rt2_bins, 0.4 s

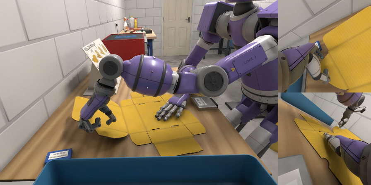R 376 28 760, 24 17 -96, 81 51 29, 30, tips 55 104 74, 27 144 97, 4 153 102, -18 144 98. L 693 162 860, -23 -3 -97, -97 -12 23, 25, tips 16 -17 107, 17 -70 106, 6 -44 75, -10 -40 66. Base. Camera 650 695 1210, -16 -90 -39, -98 19 -4

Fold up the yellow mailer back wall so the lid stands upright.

0 128 128 128 129 128 127 215 128 128 128 128 127 130 128 128 128 128 128 128 138 129 98 129 122 128 182 128 128 128 127 121 130 128 128 128 128 128 128 128 128 128
